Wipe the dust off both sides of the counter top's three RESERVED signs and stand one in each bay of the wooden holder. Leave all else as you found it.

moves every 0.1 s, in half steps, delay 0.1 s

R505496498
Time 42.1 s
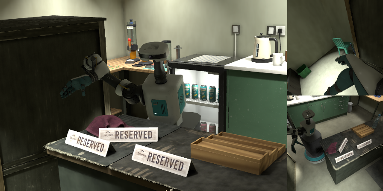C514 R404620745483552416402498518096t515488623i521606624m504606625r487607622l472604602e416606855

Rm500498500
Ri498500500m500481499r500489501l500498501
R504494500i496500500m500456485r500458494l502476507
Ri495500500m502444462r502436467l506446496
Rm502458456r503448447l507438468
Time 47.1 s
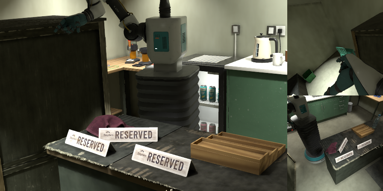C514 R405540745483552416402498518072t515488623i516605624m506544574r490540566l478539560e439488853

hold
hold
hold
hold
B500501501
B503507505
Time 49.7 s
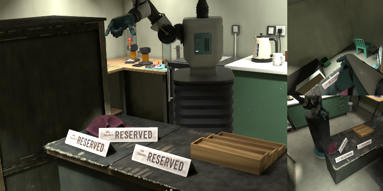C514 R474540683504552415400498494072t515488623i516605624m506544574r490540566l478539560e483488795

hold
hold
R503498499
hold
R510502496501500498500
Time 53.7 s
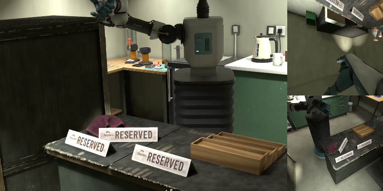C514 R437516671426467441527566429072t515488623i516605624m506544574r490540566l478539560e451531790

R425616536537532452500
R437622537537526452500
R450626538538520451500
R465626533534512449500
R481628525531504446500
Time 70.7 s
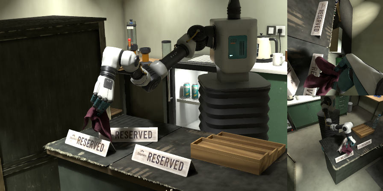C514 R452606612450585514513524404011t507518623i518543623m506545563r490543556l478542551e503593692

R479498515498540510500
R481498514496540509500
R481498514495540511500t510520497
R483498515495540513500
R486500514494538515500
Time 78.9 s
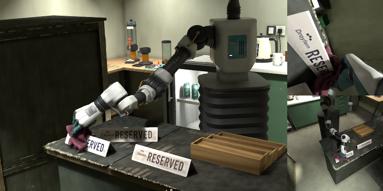C514 R438631623451576542434499425020t507523624i514573625m507545563r490543556l478542551e513605691

R598512415
R594512418
R590512424
R578512432
R563512448
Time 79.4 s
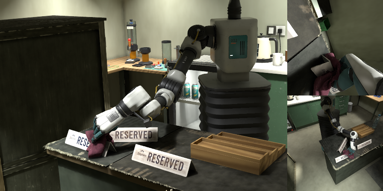C514 R457631607451576542434499425020t507523624i514573625m507545563r490543556l478542551e529602676

R532512474
R492512508
R458512539
R430514566
R411514580
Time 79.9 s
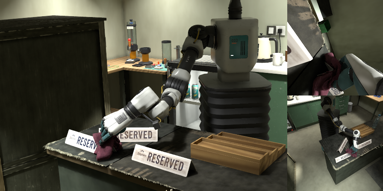C514 R456631607451577541435499424020t510523624i515572625m507545563r490543556l478542551e527603678

R401514587
R401514589
R403514588
R407514583
R413514579
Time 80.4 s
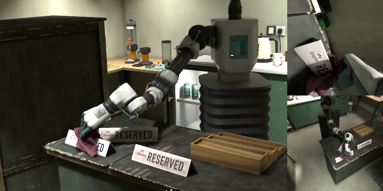C514 R435631625451577541435499424020t511523624i515572625m507545563r490543556l478542551e510604695

R427514567
R444514553
R462514534
hold
R503514499
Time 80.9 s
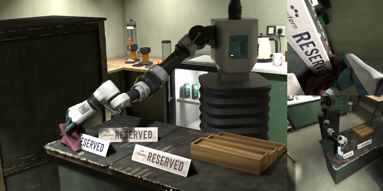C514 R422631637451577541435499424020t511523624i515572625m507545563r490543556l478542551e502601703

R526514478
R552514457
R579512433
R588512424
R584512428
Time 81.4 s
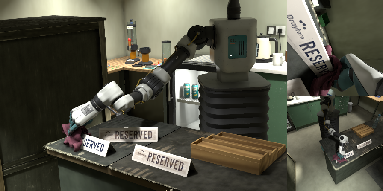C514 R431631630451576542434499425020t507524624i514573625m507545563r490543556l478542551e510605695

R563512448
R533512472
R513512490
hold
hold
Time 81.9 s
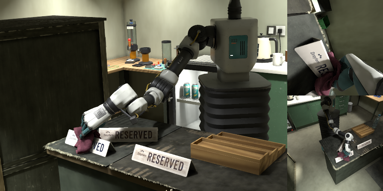C514 R440631621451576542434499425020t507524624i514573625m507545563r490543556l478542551e515605689

R506508496t509518497i503485497
R506504496
R506498496
R506494496
R506488496
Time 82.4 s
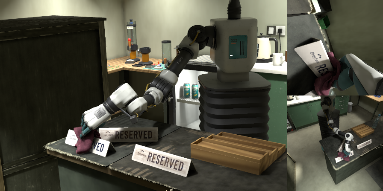C514 R440630621451577542435500424019t509524624i515572625m507545563r490543556l478542551e515605689

R506486496
R505482498
R503480499t505516496
R503478499
R502472501
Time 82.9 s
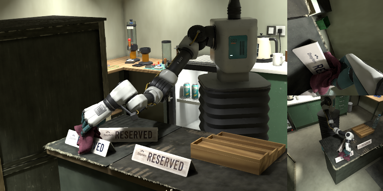C514 R441627621451577542435500424013t513529624i516568625m507545563r490543556l478542551e514604689

R502456501
R501436503t503513497
R503420503
R503416503i501489498
R504424502
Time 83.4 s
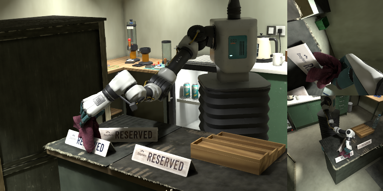C514 R441614620451577542435500424012t514530624i516568625m507545563r490543556l478542551e512600687

R503442503t502513496i501488497
R503468503
hold
Ri501488497
hold
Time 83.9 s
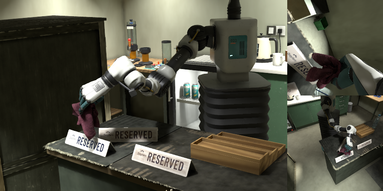C514 R441605620451577542435500424011t514530624i516568625m507545563r490543556l478542551e512597685

hold
hold
hold
hold
hold
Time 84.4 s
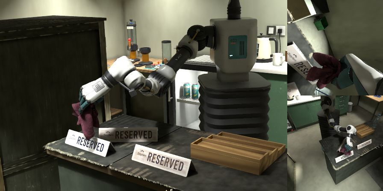C514 R441605620451577542435500424011t514530624i515568625m507545563r490543556l478542551e512597685

hold
hold
hold
hold
hold
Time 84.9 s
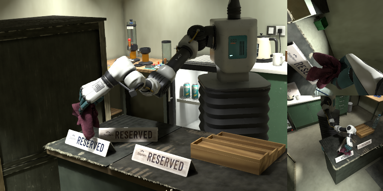C514 R441605620451577542435500424011t514530624i515568625m507545563r490543556l478542551e512597685

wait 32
B503503502
B511511508
R504494500 B521522515
B530533522
B537540526
